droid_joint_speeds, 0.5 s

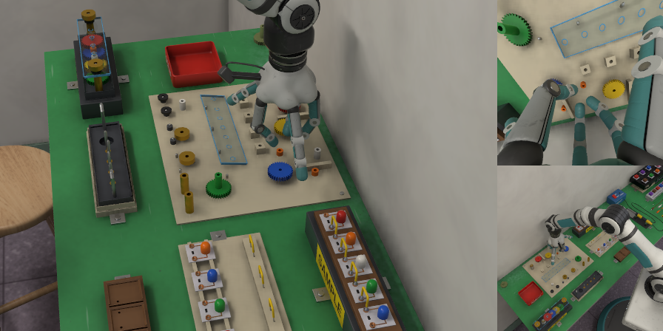R joints 7 49 82 0 49 -5, 681 -73 49, 0 0 -100, 100 -4 0, 22, tips 0 -19 146, 113 -37 129, 11 15 147, -12 15 147, -113 -37 129. Torso joints 668. Base. Camera 64 -922 904, 41 63 -66, 85 -53 1

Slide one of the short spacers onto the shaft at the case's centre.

[-0.03, 0.09, -0.01, 0.00, -0.08, 0.03, 0.86, 0.000, 0.000, 0.000, 0.000, 0.000, 0.000, 0.000, 0.000, 0.000, 0.000, 0.000, 0.000, 0.000, 0.000, 0.000, 0.000, 0.000, 0.000, 0.000]
